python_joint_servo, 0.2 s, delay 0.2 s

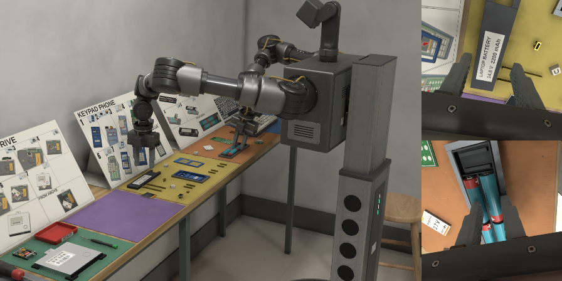R joints 98 14 -115 120 -69 -18 98, 462 -110 27, 24 2 -97, -96 -10 -24, 25. L joints 107 36 -126 85 -66 16 56, 580 361 67, 0 0 -100, -99 -15 0, 52. Torso joints 678. Base. Camera -670 1820 811, 52 -79 -32, -83 -55 1
right.servo_j([1.715, 0.238, -2.003, 2.093, -1.197, -0.313, 1.715])
right.gripper.move(0.025)
left.servo_j([1.859, 0.635, -2.195, 1.478, -1.143, 0.271, 0.983])
left.gripper.move(0.052)
torso.move(0.678)
base.move(0.000, 0.000, 0.000)

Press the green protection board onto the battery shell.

right.servo_j([1.802, 0.344, -1.964, 2.186, -1.213, -0.190, 1.662])
right.gripper.move(0.036)
left.servo_j([1.861, 0.633, -2.194, 1.481, -1.146, 0.270, 0.986])
